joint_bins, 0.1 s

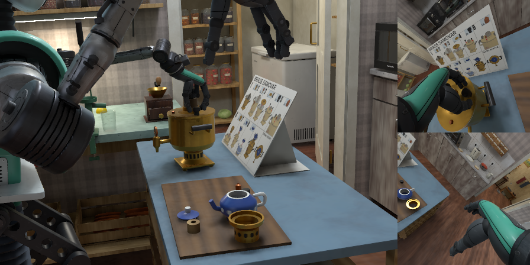R joints 0 82 57 106 89 -104 10, 366 -470 468, 1 0 -100, 100 1 1, 96, tips 15 -12 123, 21 106 124, 4 106 125, -13 107 122, -28 104 102. L joints 79 56 -70 94 54 -71 49, 608 282 219, 0 0 -100, -98 -18 0, 36, tips 16 -21 124, 23 -72 125, 6 -72 125, -10 -40 66, -21 -39 59. Torso joints 263. Base. Camera -4 -1128 546, 39 88 -26, 91 -41 -5

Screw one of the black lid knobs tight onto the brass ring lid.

128 128 128 128 128 128 128 255 128 128 128 128 128 128 128 128 128 128 128 128 128 128 128 128 128 128 128 128 128 128 91 127 126 128 128 130 128 128 130 128 128 128 128 128 128 128 128 128 128 128
